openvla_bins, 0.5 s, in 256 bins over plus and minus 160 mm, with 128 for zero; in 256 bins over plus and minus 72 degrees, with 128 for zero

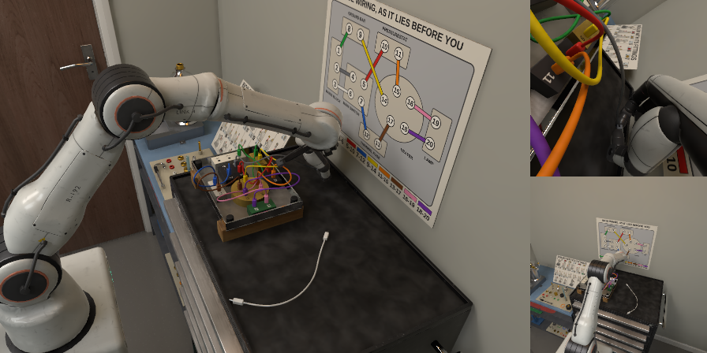R 158 -12 1194, 36 66 66, -27 -61 75, 0, tips 25 53 154, 26 80 156, 9 64 89, -14 61 80, -31 60 72. Base. Camera 740, 0 -80 -60

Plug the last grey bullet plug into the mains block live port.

124 137 145 128 114 116 0 128 128 128 128 128 128 128 128 128 128 128 128 128 128 128 128 128 128
